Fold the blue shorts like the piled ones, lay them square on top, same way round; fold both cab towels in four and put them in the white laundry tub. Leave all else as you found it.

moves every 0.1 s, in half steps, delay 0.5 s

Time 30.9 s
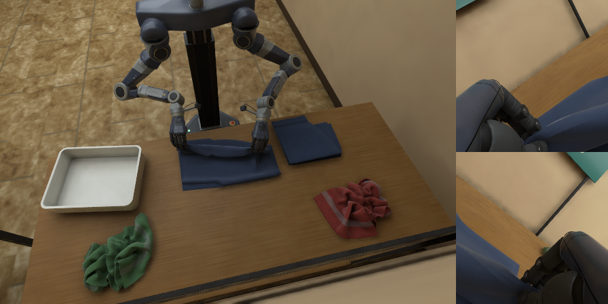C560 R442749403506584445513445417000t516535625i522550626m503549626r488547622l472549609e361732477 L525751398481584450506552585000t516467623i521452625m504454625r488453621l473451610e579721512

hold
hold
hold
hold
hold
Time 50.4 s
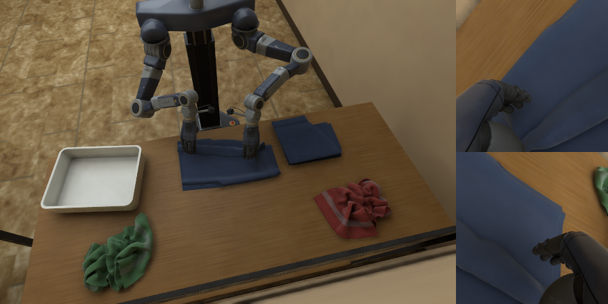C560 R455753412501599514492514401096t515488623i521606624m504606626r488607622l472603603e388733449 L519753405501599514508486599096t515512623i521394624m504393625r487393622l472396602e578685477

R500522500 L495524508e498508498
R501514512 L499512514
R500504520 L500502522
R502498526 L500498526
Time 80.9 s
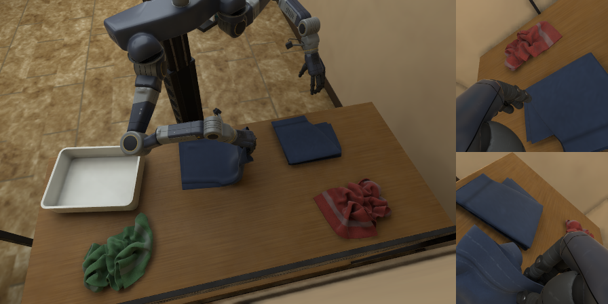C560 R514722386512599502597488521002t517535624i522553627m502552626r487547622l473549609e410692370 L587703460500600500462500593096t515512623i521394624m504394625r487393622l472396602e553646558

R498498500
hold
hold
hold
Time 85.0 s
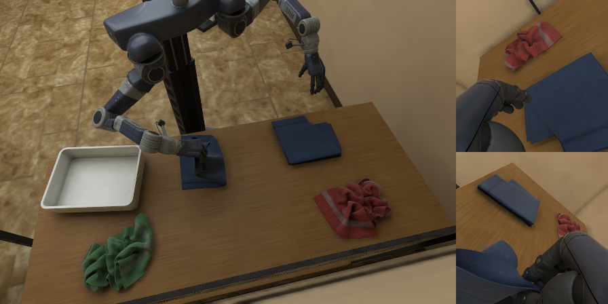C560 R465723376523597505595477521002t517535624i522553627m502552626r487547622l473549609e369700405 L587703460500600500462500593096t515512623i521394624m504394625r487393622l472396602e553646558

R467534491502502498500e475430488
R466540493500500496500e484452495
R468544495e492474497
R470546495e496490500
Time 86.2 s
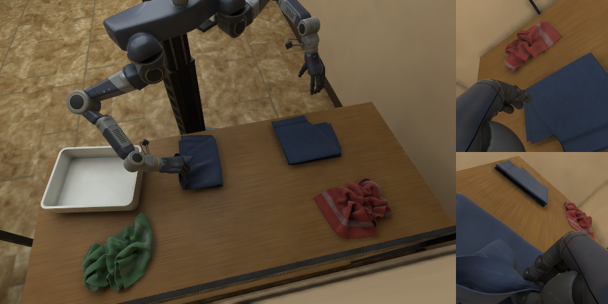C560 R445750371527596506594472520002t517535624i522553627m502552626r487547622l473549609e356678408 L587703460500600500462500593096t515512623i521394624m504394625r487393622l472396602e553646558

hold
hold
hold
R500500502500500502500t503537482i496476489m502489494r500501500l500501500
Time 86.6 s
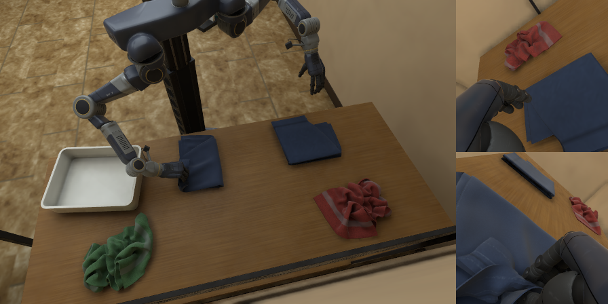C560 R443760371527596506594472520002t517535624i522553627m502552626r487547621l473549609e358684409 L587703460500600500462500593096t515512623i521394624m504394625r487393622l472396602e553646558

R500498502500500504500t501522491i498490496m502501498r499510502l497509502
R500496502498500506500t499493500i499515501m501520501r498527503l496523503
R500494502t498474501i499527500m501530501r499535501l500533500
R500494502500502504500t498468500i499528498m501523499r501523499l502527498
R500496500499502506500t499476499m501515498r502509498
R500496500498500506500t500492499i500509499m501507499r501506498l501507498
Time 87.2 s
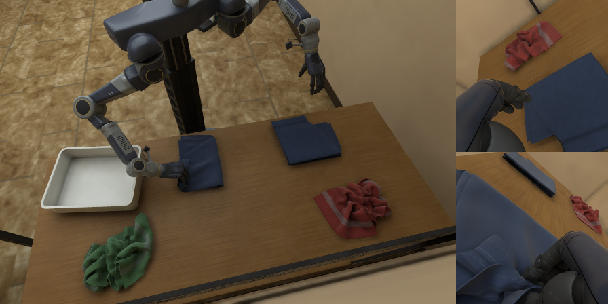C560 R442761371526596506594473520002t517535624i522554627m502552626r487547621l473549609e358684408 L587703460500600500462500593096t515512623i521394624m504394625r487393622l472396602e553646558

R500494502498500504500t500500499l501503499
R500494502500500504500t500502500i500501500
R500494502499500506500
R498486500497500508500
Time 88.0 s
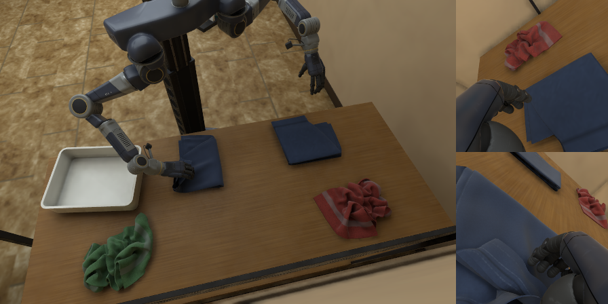C560 R443759371519598504596481520063t515508624i521586626m504585625r487586622l473588609e357680405 L587703460500600500462500593096t515512623i521394624m504394625r487393622l472396602e553646558

R522454500497500510500e513446463
R528450500499500510500e517442459
R528452500499500510500
R516470501
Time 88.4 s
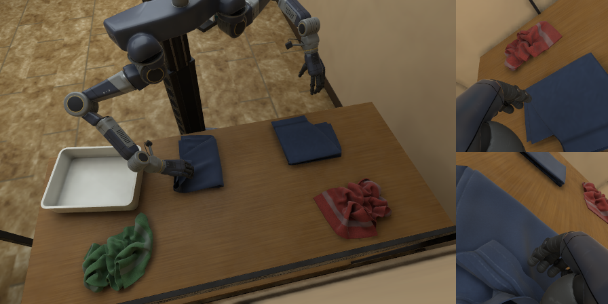C560 R442756371512599503597488521062t515508624i521586625m504585625r487586621l473588609e357673402 L587703460500600500462500593096t515512623i521394624m504394625r487393622l472396602e553646558

hold
R498500502
hold
hold
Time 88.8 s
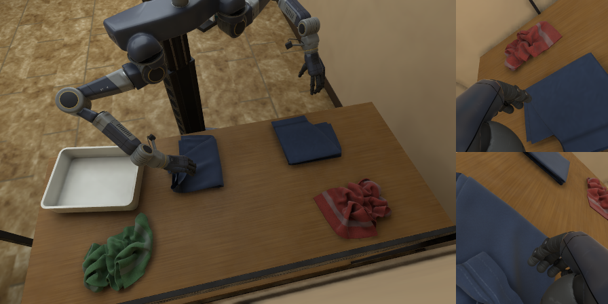C560 R445747370504600501598496521062t515508624i521586625m504585625r487586621l473588609e359661394 L587703460500600500462500593096t515512623i521394624m504394625r487393622l472396602e553646558

hold
hold
B498497503
B494491510
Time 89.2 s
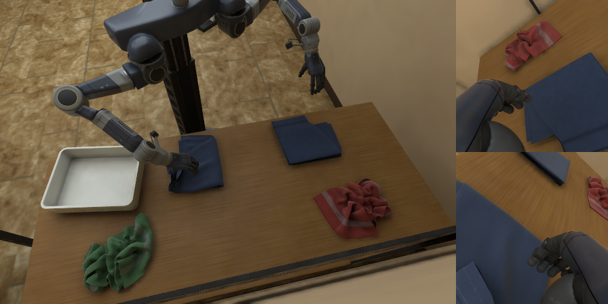C560 R448742370500600500598500521062t515508624i521586625m504585625r487586621l473588609e361657392 L587703460500600500462500593096t515512623i521394624m504394625r487393622l472396602e553646558

B488482519
B483472529
B478463537
B474457544
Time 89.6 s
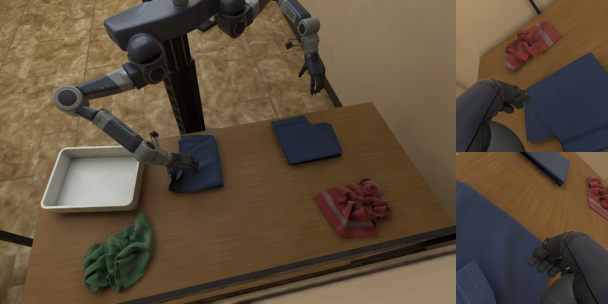C560 R448742370500600501598500521062t515508624i521586625m504585625r487586621l473588609e361657392 L587703460500600500462500593096t515512623i521394624m504394625r487393622l472396602e553646558

B471451550
B470447555
B469445557
B468444557
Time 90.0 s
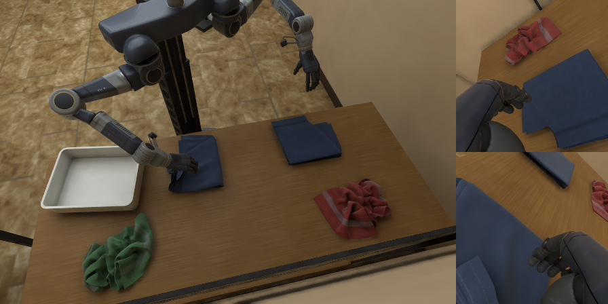C560 R446742369500600500596500526062t515508624i521586625m504585625r487586621l473588609e357657386 L580704467499600500457500590096t515512623i521394624m504394625r487393622l472396602e540646562

B468445556
B469448554
B472452550
B475457544
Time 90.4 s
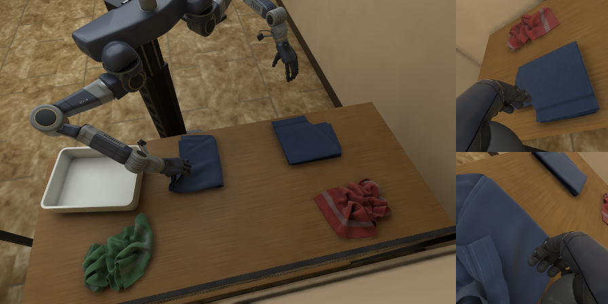C560 R439742364500600500591500541062t515508624i521586625m504585625r487586621l473588609e349657367 L557703481500600500444500583096t515512623i521394624m504394625r487393622l472396602e503646570

B479465537
B483473529
B489482520
B494491510
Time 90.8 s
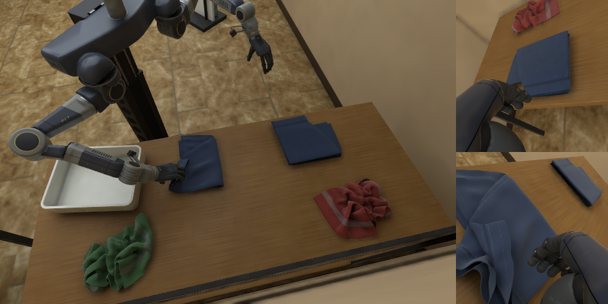C560 R433742358500600501584500554062t515508624i521586625m504585625r487586621l473588609e344657345 L531703492500600500432500573096t515512623i521394624m504394625r487393622l472396602e460646571

hold
hold
R500498502498500500500
hold
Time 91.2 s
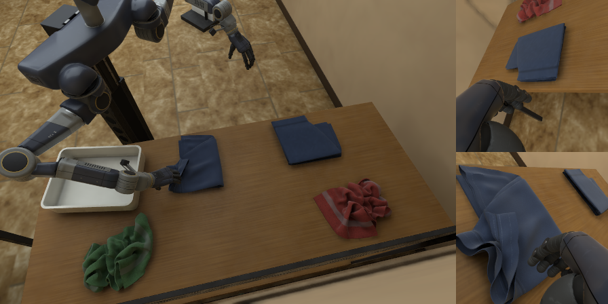C560 R429742352500600501576499565062t515508624i521586625m504585625r487586621l473588609e343657329 L509703497500600500423500564096t515512623i521394624m504394625r487393622l472396602e431646568

hold
R496500500
hold
hold
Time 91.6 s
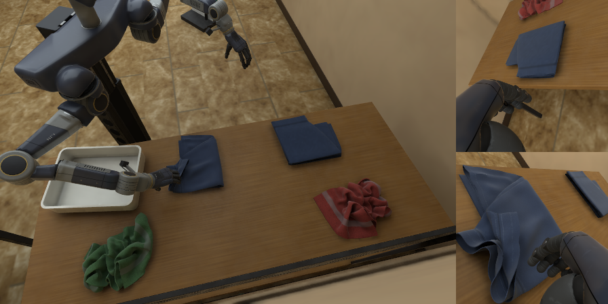C560 R429742352500600501574500567062t515508624i521586625m504585625r487586621l473588609e343657327 L505703499500600500421500561096t515512623i521394624m504394625r487393622l472396602e427646567

hold
R520502506500502500500t500504500i500496500m500496500r500496500l500496500 L493512469500492500500t500489501i500510501m500507500r500506500l500504502
R539504511498504502500t501510500m500498500 L487526435500486500500t500483501i500516501m500513500r500512500l501509505
R545506512498504502500t500504500i500497500m500497500 L488532423500484500500t500485501i500514501m500513500r500512500
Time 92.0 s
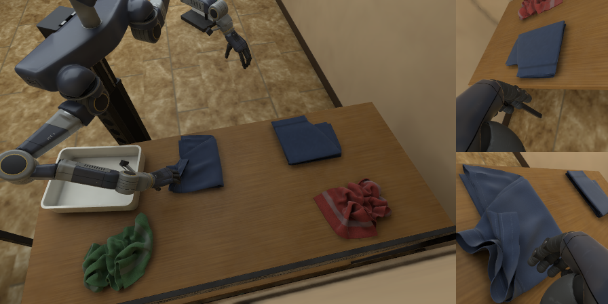C560 R429742352500600500575500567062t515508624i521586625m504585625r487586621l473588609e343657327 L505703499500600500421500561096t515512623i521394624m504394625r487393622l472396602e427646567

R547506510500506502500t500510500i500495500m500497500 L490532425500484502500t500487500i500512500m500513500r500512500l500506503e567480468
R545504512500506502500t500498500i500499500m500498500 L488530427500484502500t500493500i500505500m500512500r500512500l500508503
R543504514498504500500t500497500e561488487 L486530427500482500500t500494500i500504500m500505500r500511500l500509502
R545504512498504500500e561488489 L486530427500482500500i500504500m500505500r500505500l500508501
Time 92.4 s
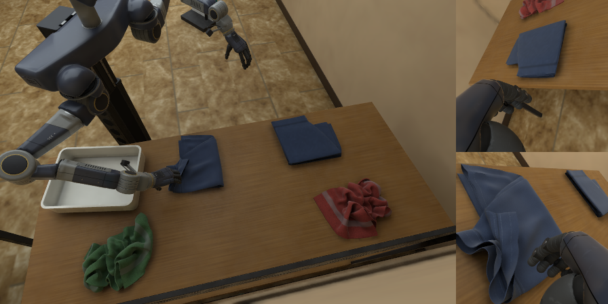C560 R431742352500600500575500566061t515509624i521585625m504585625r487585621l473587609e345657326 L505704496499600500420500559096t515510623i521397625m504395625r487395622l472397603e429645566

R545504512498506502500e561496493 L488530427500482500500t500495500i500503500m501500500r500503500l500505500
R545504512498506502500e557494495 L488530427500482500500t501484499i500508500m500504500
R545504512498504500500 L486530427500484500500t500497500i500502500m500501500
R545504512498504500500 L486530427500484502500t500504500m500502500
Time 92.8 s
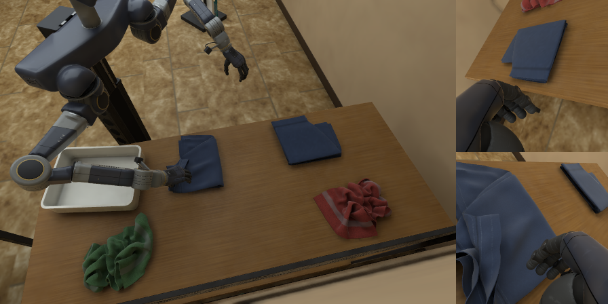C560 R441744354498600499577502564048t515517624i521580626m504581625r487582621l473584609e358656322 L503711481498600500414498551065t515492624i521414625m504411625r487409622l472405607e443642560

R543506514498504502500 L488532427500482502500i500498500e563536419
R545504512498506502500 L488530429502482500500
R545504512 L486532429502484500500i500499500
R545504514498504500500 L473538434500490502500e535532419
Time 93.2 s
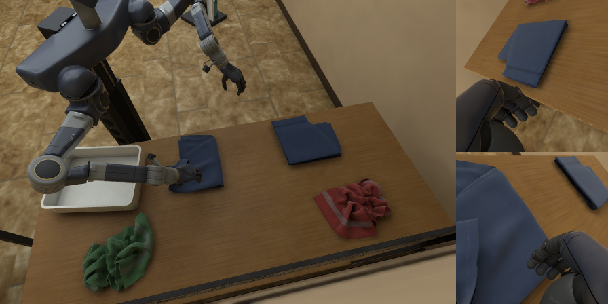C560 R452745357496600498580504560053t515513624i521581625m504581625r487582621l473584609e371654320 L500719463498600500407498537051t515484624i521419625m504417625r487418622l472416609e460648548

R545504514498506502500 L461544440500496504500e525532424
R545504514498506502500 L458544446502498504500e518536429
R545504514 L456546446500498504500e512540429
R545504512498504500500 L459546444500498504500e508538430
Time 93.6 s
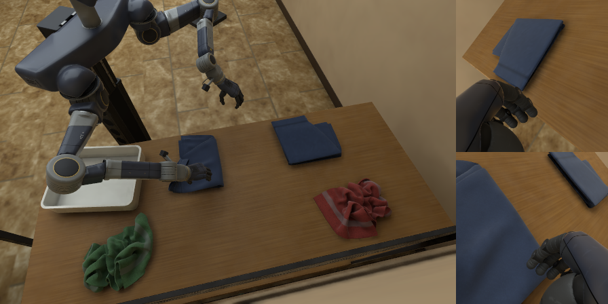C560 R463746360495600497582506557053t515513624i521581625m504581625r487582621l473584609e384653321 L498726446497600501403497524053t515487624i521419625m504418625r487418622l472416609e474656530

R545504512498506502500 L459546444502498504500e502540426
R545504514498506502500 L457546444500498504500e498538430
R541504513 L460542448500498504500
R523502508500502500500 L474524470
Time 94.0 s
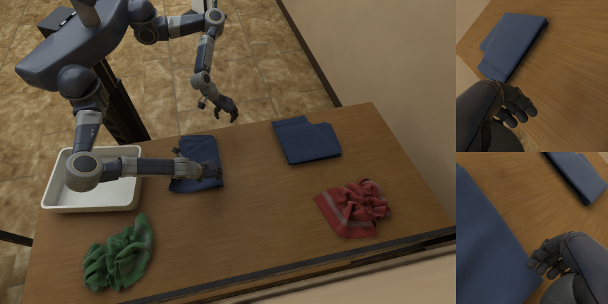C560 R474748362493600496584508554053t515513624i521581625m504581625r487582621l473584609e395653323 L490736432494600502402494519054t515488624i521419625m504418625r487418622l472416609e480663512

R506498504e513496507 L491506491
Re510494505
hold
hold
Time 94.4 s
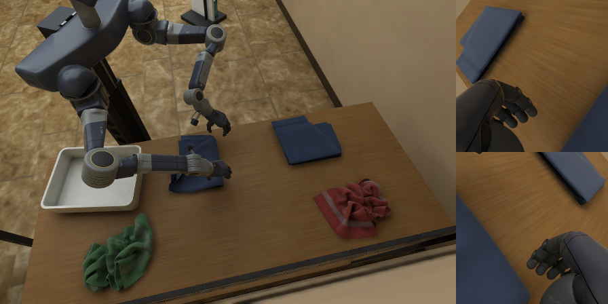C560 R484749364491599495586510551053t515513624i521581625m504581625r487582621l473584609e406655327 L481746419491600502402491518054t515488624i521419625m504418625r487418622l472416609e481672496

hold
R498518504 L498518498
R495538508 L496538496
R495544512 L496544496e493522487
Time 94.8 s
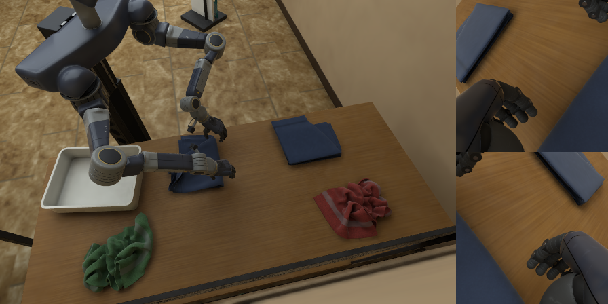C560 R487749365491599495586510550053t515513624i521581625m504581625r487582621l473584609e409654329 L478750415490599502402490517054t515488624i521419625m504418625r487418622l472416609e480675491

R497540510 L496540496e493518487
R498530506 L496530498e495514492
R498518504 L498518500
R498512504 L498512502
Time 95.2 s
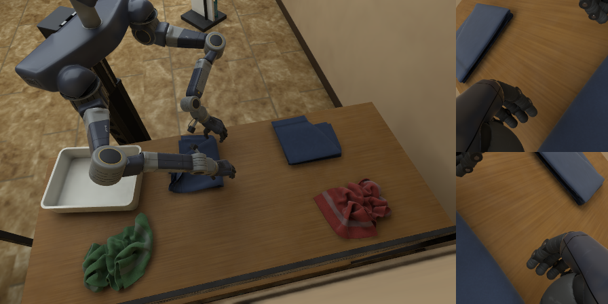C560 R487750365491599495586510550053t515513624i521581625m504581625r487582621l473584609e410656329 L478750415490599502402490517054t515488624i521419625m504418625r487418622l472416609e480676491

R498510502 L500512502
R498510502 L500512502
R498510502 L498512502
R500506502
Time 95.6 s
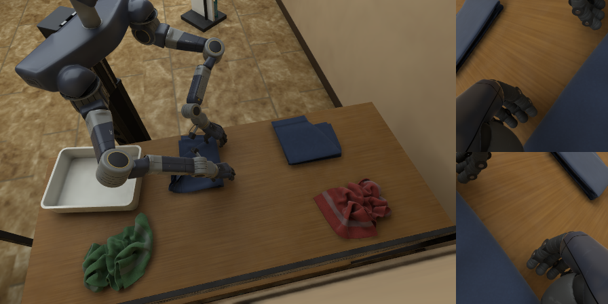C560 R487759367491599495586510550053t515513624i521581625m504581625r487582621l473584609e411662330 L478759413490599502402489517054t515488624i521419625m504418625r487418622l472416609e478680488

hold
R498500502
hold
Rt500504500i500496500m500496500r500496500l500495500 Lt500496500i500504500m500504500r500504500l500505500
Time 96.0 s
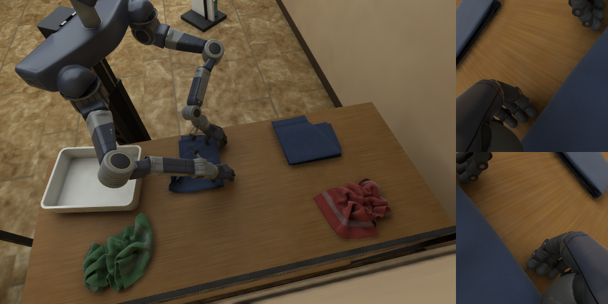C560 R487763367491599495586510550053t515513624i521581625m504581625r487582621l473584609e412664330 L478763413490599502402490517054t515488624i521419625m504418625r487418622l472416609e478682488

R496500500t500505500i500495500m500495500r500495500l500494500 L498502502t500495500i500505500m500505500r500505500l500506500
R494502499t500505500i500495500m500495500r500495500l500494500 L494504501t500495500i500505500m500505500r500505500l500506500
R494502499t500504500i500495500m500495500r500495500l500494500 L494504503t500496500i500505500m500505500r500505500l500506500
R494502499t500504500i500495500m500495500r500495500l500494500 L494502503t500496500i500505500m500505500r500505500l500506500
R494502499t500504500i500495500m500495500r500495500l500495500 L494502503t500496500i500505500m500505500r500505500l500505500
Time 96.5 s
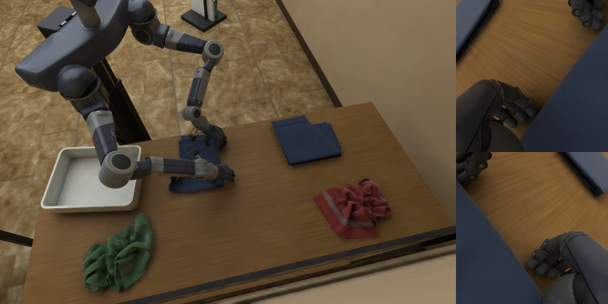C560 R487764367491599495586510550053t515513624i521581625m504581625r487582621l473584609e412665330 L478764413490599502402489517054t515487624i521419625m504418625r487418622l472416609e477682488

R494502499t500504500i500494500m500495500r500495500l500495500 L494502501t500496500i500505500m500505500r500505500l500505500
R494500499t500504500i500494500m500495500r500495500l500495500 L492502501t500496500i500506500m500505500r500505500l500505500
R492500497t500504500i500494500m500495500r500495500l500495500 L492502503t500496500i500506500m500505500r500505500l500505500
R492502497t500504500i500494500m500495500r500495500l500495500 L492502503t500496500i500506500m500505500r500505500l500505500
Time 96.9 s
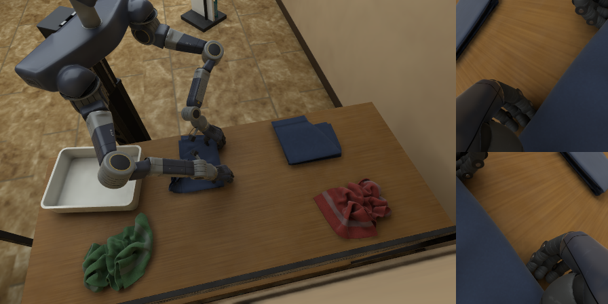C560 R486764367491599495586510550042t515517624i521574626m504574625r487576622l473575609e411665330 L477764413490599502402489517043t515483624i521425625m504425625r487425622l472425609e477683488

R494502498t500504500i500493500m500495500r500495500l500495500 L492502503t500496500i500507499m500505500r500505500l500505500
R492502497t500504500i500493499m500495500r500495500l500495500 L492502503t500496500i500507499m500505500r500505500l500505500
R492502497t500505500i500492499m500494500r500495500l500496500 L492504503t500496500i500507499m500505500r500505500l500505500
R492502497t500505500i500492499m500494500r500495500l500496500 L492504503t500495500i500506500m500505500r500505500l500505500
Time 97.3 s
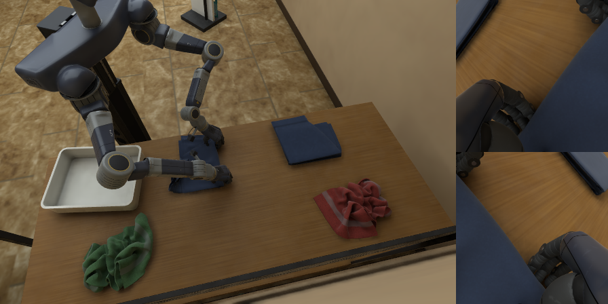C560 R485764366491599495586510550033t515520624i521569626m504568625r487570622l473570609e410665330 L476764414489599502402489517034t515480624i521430626m504431625r487431622l472431609e477683488

R492502497t500505500m500494499r500495500l500496500 L490504503t500495500i500502500m500505500r500506500l500505500
R492502495t500506500i500495499m500493499r500495500l500496500 L490504505t500494500m500506499r500506500l500505500
R492504495t500507500i499497499m500493499r500495500l500496500 L490504505t500494500m500507499r500506500l500505500
Rt499502500m500493499r500494500l500495500 Lt500493500r500506499l501505500
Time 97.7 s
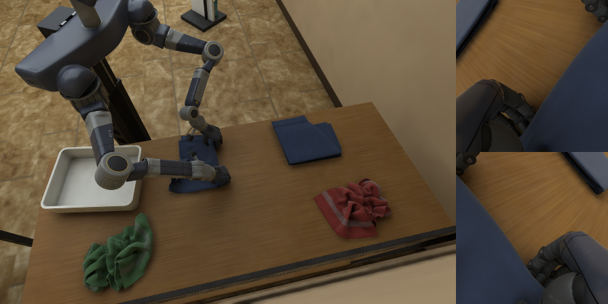C560 R484764366491599495586510550023t515524624i521563626m504562626r487563622l473563609e409665329 L474764414490599502402490517024t515476624i521435626m504437625r487438622l472438609e477683488

R494504496t500511498i499491498m500496498r500493500l500495500 Lt500492498i499508498m500504498r500502499l501500500
Rt501525492i499483495m500492496l500495500 Lt502478493i499517495m500508496r500501500l500499500
Rt503538485i499477491m501489494r501495499 Lt503466486i499523492m500512495r500501500l500499500
Rt503538483i499477490m501488494 Lt504465484i499523491m500512495
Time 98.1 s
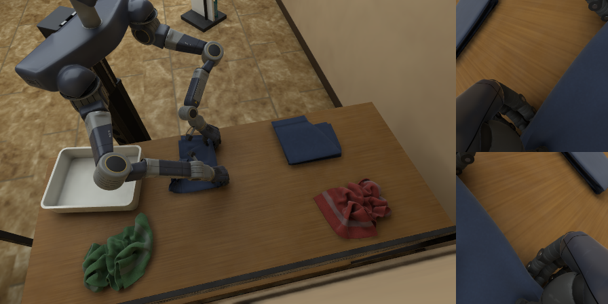C560 R483764365491599495586510550017t516526625i522560626m504558626r487557622l473558609e408665329 L473764414490599501402490517020t515473625i522435627m504440626r487444622l472444609e477684488

Rm501488494r501496499 Lm501510495l500501500
Rm501487494l500499500 Lm501511495r501502500l500502500
Rt503534483i499478490r500495499l500498500 Lt502471485
Rm501487494 Lt501470485i495521492m501512495r500503499
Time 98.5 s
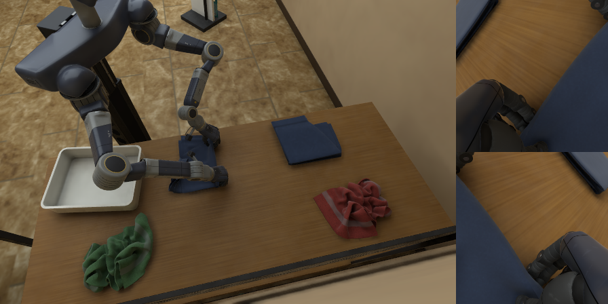C560 R483764365491600495586510550009t516532624i521557626m504555626r487552623l473552609e408665328 L473764414490599501402490517008t516465623i521440626m504444625r487447622l472446609e477684488

Rt503535483 Ll500501500
Ri497478490m499486494 Li496522491l500501500
Lt502470485i498523490m501512494r500502500l500502500
hold
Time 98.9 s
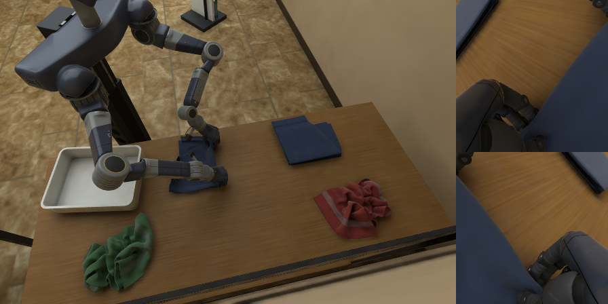C560 R482764365491599495586510550005t517535624i519555626m505555626r487551623l473550609e408665328 L473764414490599501402490517003t518461622i525441625m503445625r487448622l472447609e477684487

R496502498t502536483i498476490m502486493 L496502504m501513494
R494490496m502486493 L492490503500500500500t500469484r501502499e504488496
R492478495500500498500t502536482 L490478501500500498500
R490472495500500496500t502537482m499486493e489482493 L490472501i493521491
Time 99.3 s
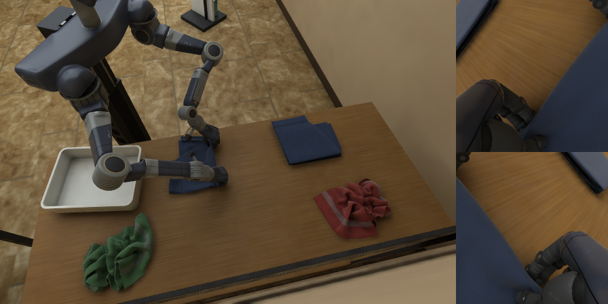C560 R483764365491600495586510550005t518535624i521555626m504554627r486550623l473549609e408665328 L473764414490599501402490517003t518461622i522441626m504445626r487449622l472448609e477684487

R492470495500502496500i497476489m501486493e489476493 L490470503500500496500
R492468495502502496500e487480493 L492468505t500468484r500502500
R492464495e483482493 L490466503498502498500l500501500e502490500
R488454495500500498500t502538482m502486493 L488458501498502496500e504482498
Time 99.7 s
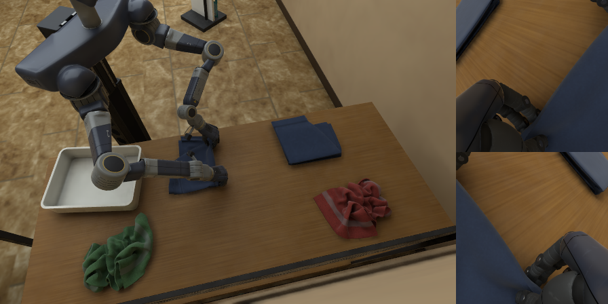C560 R482762365491599495586510550004t518535624i522554626m505553627r486549623l473549609e407664328 L472762414490600501402490517002t520462623i526442626m505445626r487450622l472450609e477683487

R484448495500500496500t502538481 L484450501500500496500m500513494e506478495
R482444494 L482446500500500496500e505478490
R482442494502500496500i497475489m502485493 L482446500e503478488
R485442493 L482446500498500498500t499467483m501513493e503478490
